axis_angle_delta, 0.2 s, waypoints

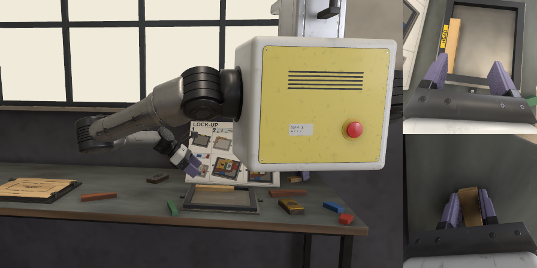R 679 -314 870, 9 -26 -96, -95 -30 0, 32. L 489 210 967, -5 -76 -65, -97 20 -15, 70. Base. Camera -685 307 1288, 98 -10 -15, -10 -100 1

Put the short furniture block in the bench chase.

right position: 0.0 0.0 0.0; gripper: 0.0
left position: 0.0 0.0 0.0
base: 0.0 0.0 0.0
